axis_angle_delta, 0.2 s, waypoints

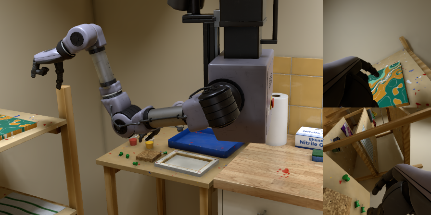R 515 -412 104, 60 -19 -78, 55 80 23, 14, tips 15 26 125, 22 67 125, 5 44 74, -11 40 66, -27 38 60. L 632 169 521, 34 -6 -94, -94 -4 -34, 59, tips 15 4 124, 25 -97 125, 5 -43 74, -11 -40 66, -27 -38 60. Base. Camera -187 1418 837, 30 -91 -29, -95 -30 -4

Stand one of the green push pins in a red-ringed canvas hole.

right position: 0.6 2.6 -1.5; rotation: -0.43 -0.64 0.63 5.9; thumb: 0.0 0.0 0.0; index: 0.0 0.0 0.0; middle: 0.0 0.0 0.0; little: 0.0 0.0 0.0
left position: 0.0 0.0 0.0; gripper: 5.9; thumb: 0.0 0.0 0.0; index: 0.0 0.0 0.0; middle: 0.0 0.0 0.0; ring: 0.0 0.0 0.0; little: 0.0 0.0 0.0
